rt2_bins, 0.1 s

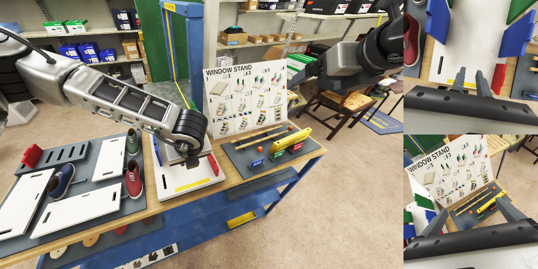R 467 -279 1181, 68 1 -73, 1 -100 0, 110. L 395 47 959, 33 11 -94, 33 -94 1, 24. Base. Camera 122 1 1337, 72 0 -69, 1 -100 0

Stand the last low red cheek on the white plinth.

0 128 128 128 128 128 128 0 127 151 129 128 128 128 199 128 128 128
